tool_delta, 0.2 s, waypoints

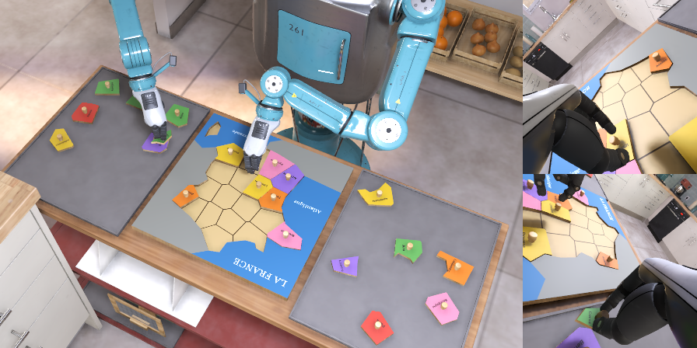R -242 1197 980, 4 100 5, 25 4 -97, 3, tips 15 33 124, 16 56 126, 7 45 63. L -2 1204 892, 0 100 0, 32 0 95, 14, tips 15 -26 124, 15 -67 125, 6 -43 70. Base. Camera 1281, 1 81 58, 100 -1 0

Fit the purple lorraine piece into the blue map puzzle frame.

R561486504502503482497t501508498i501492497m500500500 L444467500501499467499t500500500i499500500m500500502 B500500500
